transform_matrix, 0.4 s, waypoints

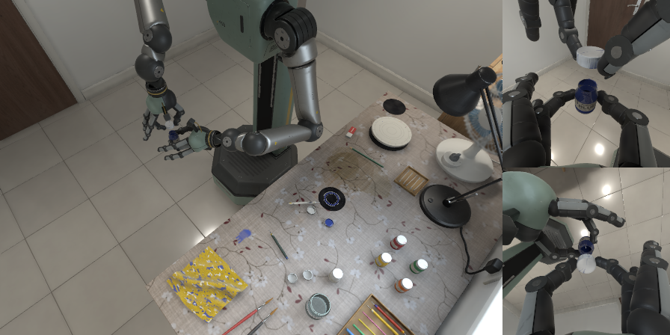R 502 97 206, 0 0 -100, 97 -26 0, 24, tips 0 -22 144, 23 89 140, 0 20 146, -23 78 145. L 499 102 138, 48 -82 -30, -86 -50 -1, 27, tips 0 23 144, 23 -78 145, 0 -21 146, -23 -78 145. Camera 753 789 965, -37 -41 -83, -74 67 0
right matrix: 0.256 0.967 -0.005 0.502 0.967 -0.256 -0.001 0.097 -0.002 -0.004 -1.000 0.206; gripper: 0.024; thumb: 0.000 -0.022 0.144; index: 0.023 0.089 0.140; middle: 0.000 0.020 0.146; ring: -0.023 0.078 0.145
left matrix: 0.145 -0.865 0.481 0.499 -0.262 -0.502 -0.824 0.102 0.954 -0.007 -0.299 0.138; gripper: 0.027; thumb: 0.000 0.023 0.144; index: 0.023 -0.078 0.145; middle: 0.000 -0.021 0.146; ring: -0.023 -0.078 0.145

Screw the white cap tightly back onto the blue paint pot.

right matrix: 0.256 0.967 -0.005 0.502 0.967 -0.256 0.000 0.098 -0.002 -0.004 -1.000 0.191; gripper: 0.009; thumb: 0.000 -0.008 0.140; middle: 0.000 -0.001 0.138
left gripper: 0.012; thumb: 0.000 -0.003 0.132; index: 0.023 -0.079 0.144; middle: 0.000 0.019 0.124
